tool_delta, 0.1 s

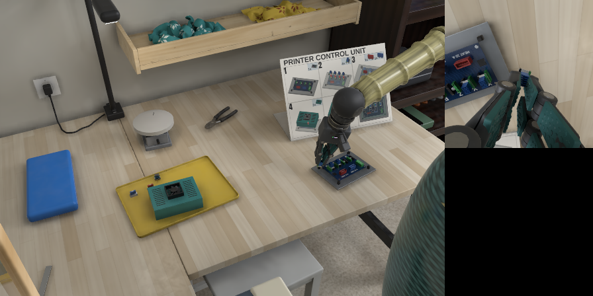R 282 858 1034, -19 96 19, -98 -20 4, 8. Camera 958, -2 62 78, 100 4 0

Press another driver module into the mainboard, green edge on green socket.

R484481500506504483492
